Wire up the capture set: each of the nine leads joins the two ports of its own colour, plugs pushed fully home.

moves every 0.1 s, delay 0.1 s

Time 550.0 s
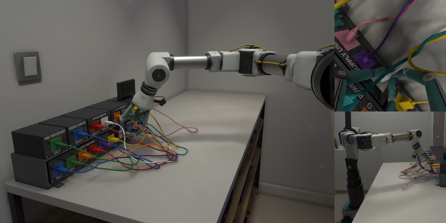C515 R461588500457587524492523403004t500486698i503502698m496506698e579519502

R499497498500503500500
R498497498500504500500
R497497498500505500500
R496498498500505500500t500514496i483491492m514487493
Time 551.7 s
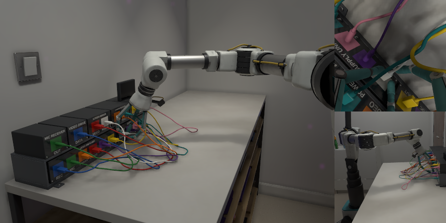C515 R459588499459587527484522404026t500480700i516509700m484510699e576518501

R503499498
R503498498500500499500
R502497498499498497500
R501496499498497495500
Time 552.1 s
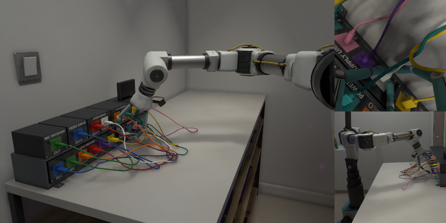C515 R460588499460588527484522404026t500481699i517510700m483510699e576518501

R501496499498497496500
hold
R501497498500499499500
hold
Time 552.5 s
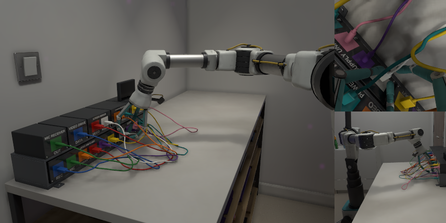C515 R461587499462589524487521403026t500481699i517510700m483510699e575518501

hold
hold
Rt500505500i495497500m504498500
R501498500
Rt500505500m504498500
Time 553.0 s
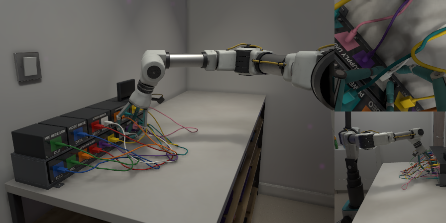C515 R461587499463589524488521403022t500483699i514508700m484509699e575518501

Rt500499500i495497500m504498500
R500498499i495497500m504498500
R498498499m504497500
R498498500i495497500m504497500
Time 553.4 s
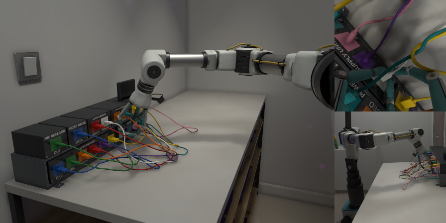C515 R461587499463589524488521403014t500483700i509505700m489507700e575518501

R497498501i499500500m504497500
Rt500505499i493497497m505497498
Rt500512496i484491492m513492494
Rt500519493i474486487m520487489
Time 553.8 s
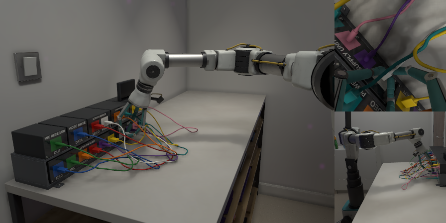C515 R460587500463590524488521403011t500484699i510505700m493506699e574518501

Rt500518493i474485487m521485489
R500498499i476486488m519484490
Rm517483490
R500499499500500501500t500518493i475486487m519481489
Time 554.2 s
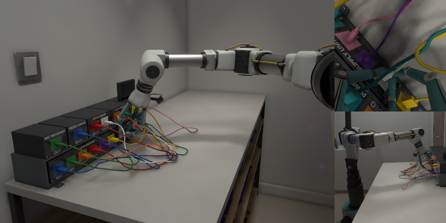C515 R460587500463589524488521403006t500487698i506503699m497507698e574518501

R500500499501500504500t500519493
R499500499502500505500i475486487
R498500500502500505500m519480489
hold
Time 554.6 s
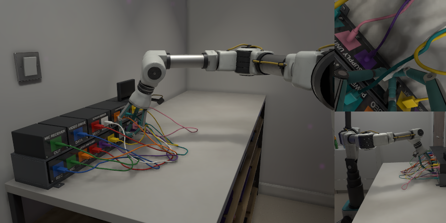C515 R460587500459588526487522403005t500487698i506503699m497507697e576519502

Rm518478489
hold
Rt500519493i474485486m520483489
hold
hold
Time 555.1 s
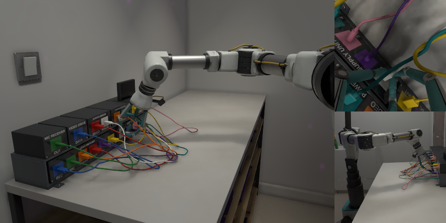C515 R459587500458587526486522404005t500488697i505502699m498508697e577519502

R497500499501499501500t500520493i473485485m520481488
R496498498501499503500t500519493i475488486m517480488
Rm516481489
hold
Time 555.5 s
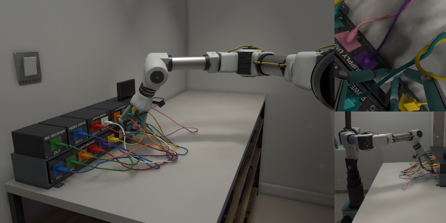C515 R459589501456586527486523404002t500490697i502497697m504508695e577519502

hold
Rt500519493
Rt500494503i504506503m493494504
hold
R499495497t500494502i513512502m482504503
